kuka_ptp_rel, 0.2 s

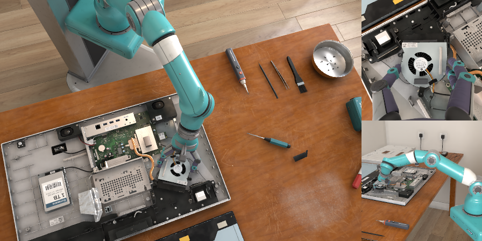R joints 33 52 54 -49 60 132, 519 -412 810, 12 -58 -80, -97 -26 5, 82, tips 0 -44 123, 10 55 123, -10 49 125. Torso joints 370. Camera 524 -562 1674, -7 31 -95, 90 43 8

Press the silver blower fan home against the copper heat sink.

PTP_REL {A1 0.00, A2 0.53, A3 0.09, A4 -0.11, A5 -0.61, A6 0.62}
GRIP(67.0)
